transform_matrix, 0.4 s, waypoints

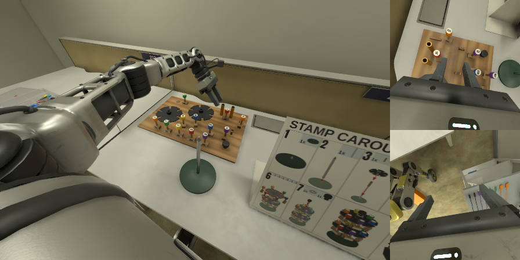R 57 -572 282, 0 0 -100, 0 -100 0, 110. L 612 224 148, 6 -61 -79, -99 -10 0, 38. Base. Head 31 45. Camera 110 43 476, 61 37 -70, 52 -85 0
right matrix: 1.000 0.000 0.000 0.057 0.000 -1.000 0.000 -0.572 0.000 0.000 -1.000 0.282; gripper: 0.110
left matrix: 0.082 -0.995 0.063 0.612 -0.787 -0.103 -0.609 0.224 0.612 0.001 -0.791 0.148; gripper: 0.038
base: 0.000 0.000 0.000
head: 0.549 0.779

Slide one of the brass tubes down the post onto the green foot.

left matrix: 0.376 -0.848 0.373 0.654 -0.605 -0.529 -0.595 0.234 0.702 -0.003 -0.712 0.130
head: 0.547 0.779
